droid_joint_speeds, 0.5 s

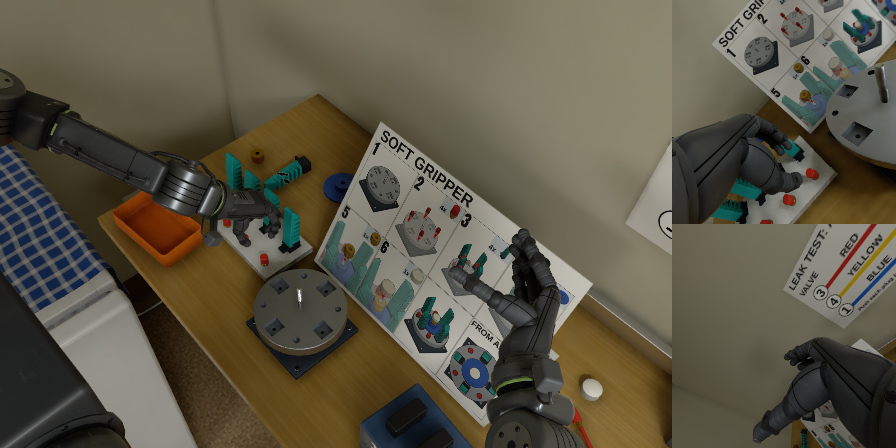R joints 9 53 3 117 106 -31 62, 515 -230 443, 18 97 17, 98 -15 -15, 81, tips 13 -10 103, 18 89 104, 3 90 105, -11 90 102, -24 88 86. L joints 63 55 -95 112 25 -50 70, 498 182 107, 4 -1 -100, -97 22 -4, 31, tips 13 -17 105, 20 -60 106, 5 -61 105, -9 -34 56, -18 -33 50. Torso joints 919. Base. Camera 118 -403 998, 43 45 -78, 72 -69 0

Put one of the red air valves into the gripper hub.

[0.00, 0.00, 0.00, 0.00, 0.00, 0.00, 0.00, 0.00, 0.000, 0.000, 0.000, 0.000, 0.000, 0.000, 0.000, 0.000, 0.000, 0.000, 0.000, 0.000, 0.000, 0.000, 0.000, -0.09, -0.05, 0.01, -0.10, -0.12, 0.07, 0.05, 0.64, 0.000, 0.003, 0.000, 0.000, -0.001, -0.002, 0.000, 0.000, 0.000, 0.000, 0.000, -0.002, 0.000, 0.000, 0.000, 0.000, 0.000, 0.000, 0.000]
